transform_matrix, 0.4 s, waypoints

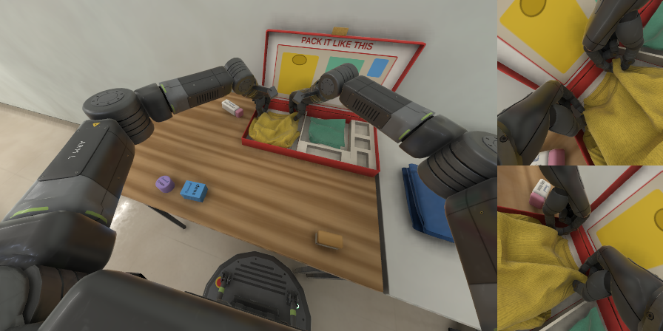R 685 -15 20, 4 2 -100, 78 62 4, 0, tips 15 38 123, 16 58 125, 7 44 68, -10 41 61, -22 41 55. L 687 109 18, 3 -2 -100, -93 37 -4, 0, tips 16 -38 122, 16 -56 124, 6 -44 67, -10 -41 60, -21 -41 54. Base. Camera 148 19 455, 53 16 -83, 24 -97 -4
right matrix: -0.625 0.780 0.037 0.685 0.781 0.624 0.021 -0.015 -0.007 0.042 -0.999 0.020; gripper: 0.000; thumb: 0.015 0.038 0.123; index: 0.016 0.058 0.125; middle: 0.007 0.044 0.068; ring: -0.010 0.041 0.061; little: -0.022 0.041 0.055
left matrix: -0.373 -0.927 0.035 0.687 -0.928 0.372 -0.018 0.109 0.003 -0.039 -0.999 0.018; gripper: 0.000; thumb: 0.016 -0.038 0.122; index: 0.016 -0.056 0.124; middle: 0.006 -0.044 0.067; ring: -0.010 -0.041 0.060; little: -0.021 -0.041 0.054
base: 0.000 0.000 0.000

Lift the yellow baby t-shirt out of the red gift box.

right matrix: -0.624 0.781 0.035 0.685 0.781 0.624 0.020 -0.016 -0.006 0.040 -0.999 0.015; gripper: 0.005; thumb: 0.015 0.032 0.125; index: 0.015 0.060 0.125; middle: 0.007 0.044 0.074; ring: -0.010 0.040 0.066; little: -0.021 0.039 0.060
left matrix: -0.373 -0.927 0.033 0.687 -0.928 0.372 -0.016 0.109 0.002 -0.037 -0.999 0.014; thumb: 0.016 -0.045 0.121; index: 0.017 -0.049 0.122; middle: 0.006 -0.044 0.070; ring: -0.010 -0.041 0.062; little: -0.021 -0.040 0.056
base: -0.001 0.000 0.000
